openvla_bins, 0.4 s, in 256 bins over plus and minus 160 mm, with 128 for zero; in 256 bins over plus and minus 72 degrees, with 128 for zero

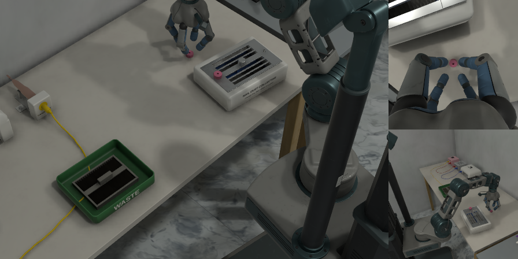R -13 -252 1861, -1 66 75, -92 -29 25, 41, tips 0 -30 157, 30 0 157, 0 30 158, -29 0 157. Camera 1290, 1 -66 -75

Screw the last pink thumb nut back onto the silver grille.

128 133 135 128 128 128 55 128 132 128 124 128 128 128 124 128 131 128 128
